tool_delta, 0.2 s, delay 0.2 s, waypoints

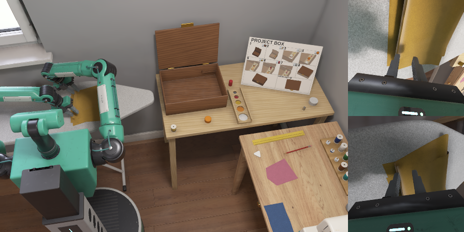R -622 1511 1264, 42 90 6, 89 -43 13, 28. L -599 1508 1101, 42 90 8, 89 -43 15, 28. Base. Camera 2430, -2 82 58, 100 3 0

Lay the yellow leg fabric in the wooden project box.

R500500499500500500500 L500501501 B500500500
